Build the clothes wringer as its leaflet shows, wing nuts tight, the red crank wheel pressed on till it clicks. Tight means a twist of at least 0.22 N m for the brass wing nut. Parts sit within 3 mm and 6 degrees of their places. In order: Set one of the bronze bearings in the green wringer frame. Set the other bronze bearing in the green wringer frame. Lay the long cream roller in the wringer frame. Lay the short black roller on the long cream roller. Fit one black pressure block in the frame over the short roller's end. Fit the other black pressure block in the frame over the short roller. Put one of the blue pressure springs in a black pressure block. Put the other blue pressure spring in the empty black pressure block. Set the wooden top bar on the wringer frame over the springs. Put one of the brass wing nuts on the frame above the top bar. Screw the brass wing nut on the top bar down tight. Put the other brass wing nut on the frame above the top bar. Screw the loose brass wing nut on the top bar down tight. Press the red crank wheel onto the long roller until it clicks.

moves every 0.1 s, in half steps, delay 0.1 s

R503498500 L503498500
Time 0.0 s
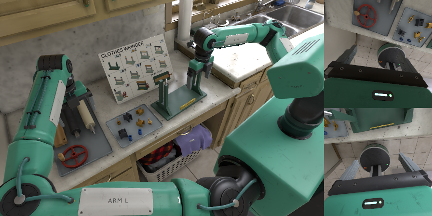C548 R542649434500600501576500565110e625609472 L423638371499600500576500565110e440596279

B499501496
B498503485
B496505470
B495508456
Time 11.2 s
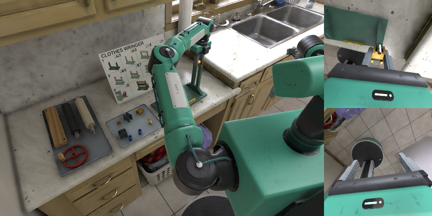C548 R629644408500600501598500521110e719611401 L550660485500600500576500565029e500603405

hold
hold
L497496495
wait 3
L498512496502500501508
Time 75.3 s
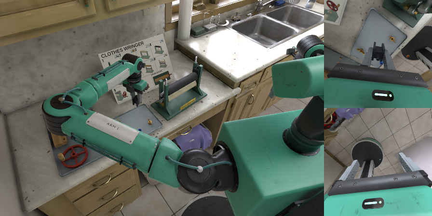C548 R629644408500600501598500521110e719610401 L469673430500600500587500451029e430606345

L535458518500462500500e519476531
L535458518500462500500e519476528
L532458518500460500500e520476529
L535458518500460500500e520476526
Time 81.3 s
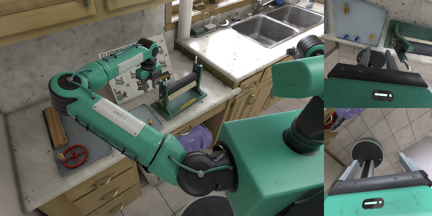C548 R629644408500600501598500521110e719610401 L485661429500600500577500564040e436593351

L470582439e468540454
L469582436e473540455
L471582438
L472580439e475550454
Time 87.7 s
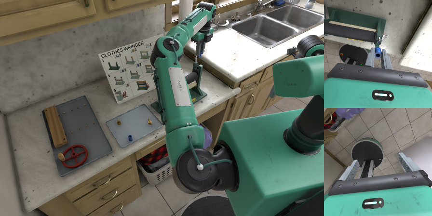C548 R629644408500600501598500521110e719610401 L550644485500600500577500564018e503594403

hold
hold
hold
L500520497
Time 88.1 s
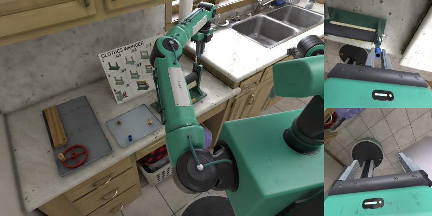C548 R629644408500600501598500521110e719610401 L550644485500600500577500564018e503594403

L501542496
L499554494
L498548496
L497540497
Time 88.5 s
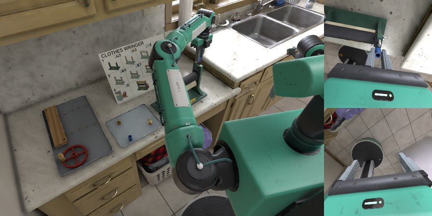C548 R629644408500600501598500521110e719610401 L550653485500600500577500564018e501598404

L498534496e503516505
L498528496
L500524497
L498522496
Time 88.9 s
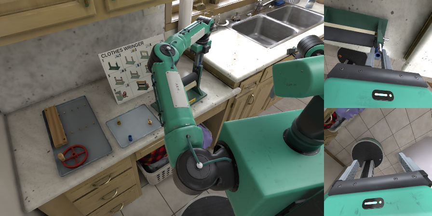C548 R629644408500600501598500521110e719610401 L550660485500600500577500564018e500601404

L498520496
L498510496
hold
L500498497
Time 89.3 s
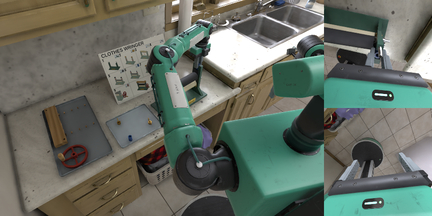C548 R629644408500600501598500521110e719610401 L550663485500600500577500564018e500603405

hold
L498498496500500500516
hold
L498496496
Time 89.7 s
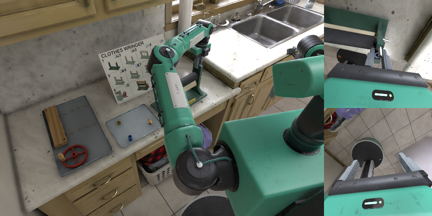C548 R629644408500600501598500521110e719610401 L550663485500600500577500564030e500603405

L498494499
L498490499
L500468497
L498440496
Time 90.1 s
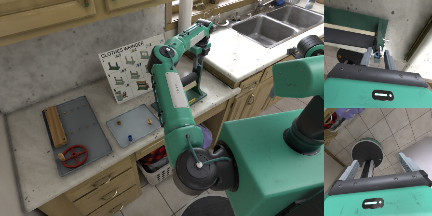C548 R629644408500600501598500521110e719610401 L550662485500600500577500564034e500603405

L488416490500498500500e505460491
L474410481500496500500e490454484
L448432463500492500500e449462474
L423464445500490500500e412472462
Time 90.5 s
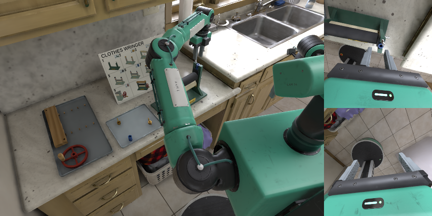C548 R630644408500600501598500521110e719610401 L547646482500600500575500566034e499595402

L405490436500488500500e396482454
L404498435498488499500e399488449
L408504433498488499500
L409506431500490500500
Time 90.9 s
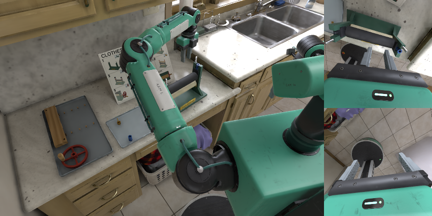C548 R629644408500600501598500521110e719610401 L528643470500600500570500572034e478589393

L409514428499490502500
L409516428498488499500e418504436
L414520428498488499500
L417522425500488500500
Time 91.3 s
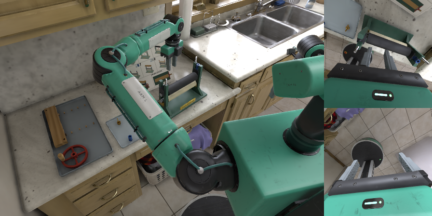C548 R629644408500600501598500521110e719610401 L509646456500600501563499577034e459590379

L421530423499488502500
L425534421497488500500e436520427
L432542422498488499500e443522428
L439546422500488500500
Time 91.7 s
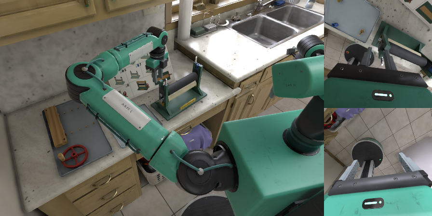C548 R629644408500600501598500521110e719610401 L493653440500600500557500582034e443593363

L442554422499488502500
L447558423499490502500
L447562423500490500500
L448564424500488500500
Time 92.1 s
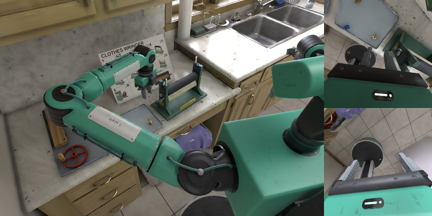C548 R629644408500600501598500521110e719611401 L481665425500600501550500587034e432600347

L450566426498488499500e470536426
L453568428500488500500
L453570428500488500500
L454570429499490502500
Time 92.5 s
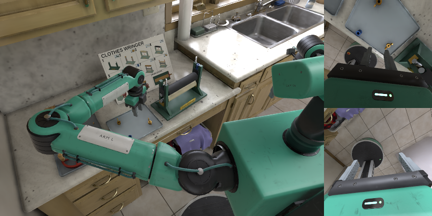C548 R629644408500600501598500521110e719611401 L470679410500600501542499591034e425608330

L458564435499490502500
L463556444500490500500
L471544456500492500500
L481530469
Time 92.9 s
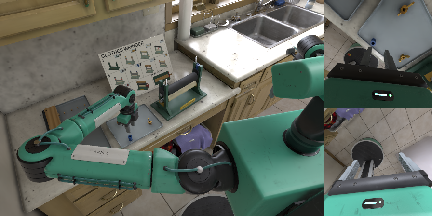C548 R629644408500600501598500521110e719611401 L461693397500600500535500594034e422617315

L491514482500498500500
hold
L501498498
hold
hold
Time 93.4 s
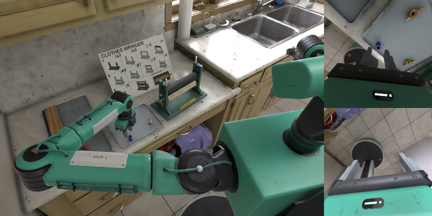C548 R629644408500600501598500521110e719611401 L459696394500600500534500594034e422619311

hold
L503498500
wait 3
L501516498
L501534498
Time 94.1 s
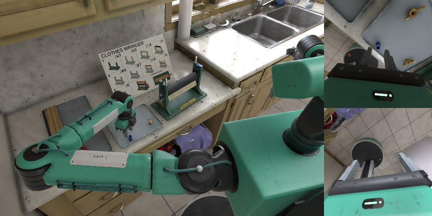C548 R629644408500600501598500521110e719611401 L459696394500600500534500594034e422619311

L501542498
L501538498
L501530498
L501520498
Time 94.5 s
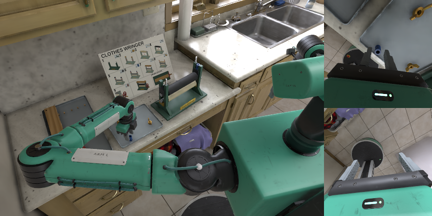C548 R629644408500600501598500521110e719611401 L460704395500600500534500594034e422620313

L501510498
hold
L501498498
hold
L501498498500500500466
